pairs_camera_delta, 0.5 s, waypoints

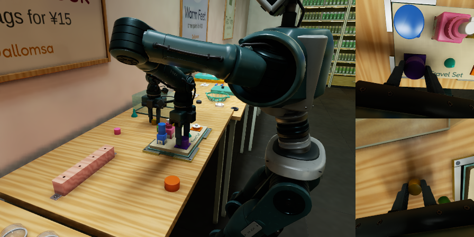R -112 10 1113, -1 93 36, 93 15 -35, 27. L 18 76 855, -1 93 36, 53 -31 79, 44. Base. Camera 1283, 1 -93 -36

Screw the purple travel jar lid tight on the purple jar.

R: position x=+0 y=+2 z=+1 rotation rx=+0.0 ry=+0.0 rz=+0.1 grip=-6 | L: position x=+0 y=+2 z=+1 rotation rx=-0.3 ry=+58.8 rz=+22.8 grip=-5
